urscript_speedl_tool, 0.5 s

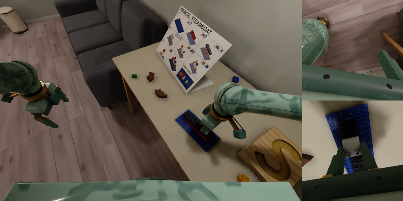R 230 507 206, 1 100 -1, -80 0 -61, 30. L -374 467 258, -1 100 1, -1 -1 100, 110. Base. Head 0 56. Camera 580, 0 83 56, 100 0 0

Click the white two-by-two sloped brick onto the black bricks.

speedl(in_tool([0.000, 0.001, 0.006, 0.00, 0.00, 0.00]), a=5) # right
rq_move(253) # right
speedl(in_tool([0.000, 0.000, 0.000, 0.00, 0.00, 0.00]), a=5) # left
rq_move(0) # left
set_base([0.000, 0.000, 0.000])
set_head([0.00, 0.00])
